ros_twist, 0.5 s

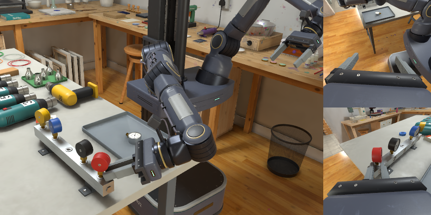R 513 -678 71, -52 -77 -37, -83 56 0, 17. L 463 64 215, -14 -74 -66, -96 27 -11, 110. Camera 1061 -972 545, -70 56 -44, 61 79 5

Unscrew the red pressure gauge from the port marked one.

right_twist: {linear: {x: -0.003, y: 0.001, z: -0.001}, angular: {x: 0.01, y: 0.01, z: 0.14}}
right_gripper: {position: 0.009}
left_twist: {linear: {x: 0.000, y: -0.001, z: 0.000}, angular: {x: 0.00, y: 0.00, z: 0.00}}
left_gripper: {position: 0.110}
